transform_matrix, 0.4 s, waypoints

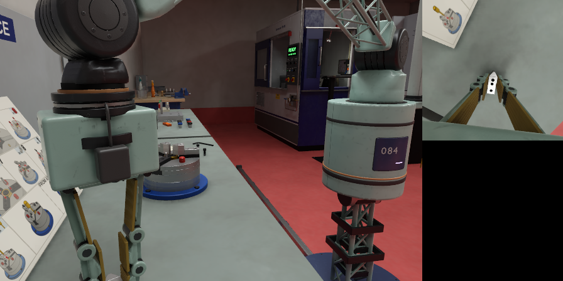R 626 -836 31, 0 0 -100, -42 91 0, 24. Camera 977 -755 307, -96 15 -22, 15 99 -1
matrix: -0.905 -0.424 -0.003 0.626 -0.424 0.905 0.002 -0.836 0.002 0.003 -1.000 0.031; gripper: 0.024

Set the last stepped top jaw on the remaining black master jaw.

matrix: -0.990 -0.139 0.001 0.500 -0.139 0.990 0.007 -0.815 -0.002 0.007 -1.000 0.097; gripper: 0.014
